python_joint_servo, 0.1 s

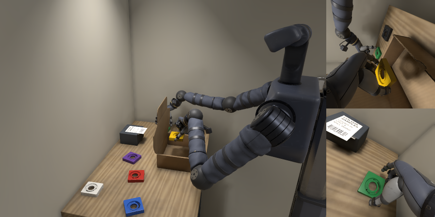R joints 54 21 -25 44 46 -57 -8, 739 -275 898, -3 16 -99, 99 16 0, 61, tips 15 -5 124, 15 98 125, 6 43 74, -10 41 66, -22 39 60. L joints 37 7 -52 104 17 -73 -26, 537 -68 965, 55 15 -82, -26 97 1, 47, tips 16 -5 125, 14 -88 126, 6 -45 62, -10 -43 56, -22 -42 51. Torso joints 760. Base. Camera 31 1006 1618, 45 -81 -39, -87 -48 0
right.servo_j([0.937, 0.362, -0.444, 0.774, 0.811, -0.999, -0.142])
right.gripper.move(0.061)
right.move_thumb(0.015, -0.005, 0.124)
right.move_index(0.015, 0.098, 0.125)
right.move_middle(0.006, 0.043, 0.074)
right.move_ring(-0.010, 0.041, 0.066)
right.move_little(-0.022, 0.039, 0.060)
left.servo_j([0.637, 0.130, -0.902, 1.815, 0.302, -1.278, -0.453])
left.gripper.move(0.047)
left.move_thumb(0.016, -0.005, 0.125)
left.move_index(0.014, -0.088, 0.126)
left.move_middle(0.006, -0.045, 0.062)
left.move_ring(-0.010, -0.043, 0.056)
left.move_little(-0.022, -0.042, 0.051)
torso.move(0.760)
base.move(0.000, 0.000, 0.000)

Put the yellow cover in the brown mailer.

right.move_index(0.015, 0.099, 0.125)
right.move_middle(0.006, 0.043, 0.075)
right.move_little(-0.021, 0.039, 0.060)
left.servo_j([0.643, 0.120, -0.923, 1.782, 0.297, -1.246, -0.439])
left.gripper.move(0.031)
left.move_thumb(0.017, -0.027, 0.124)
left.move_index(0.017, -0.067, 0.124)
left.move_little(-0.021, -0.041, 0.052)
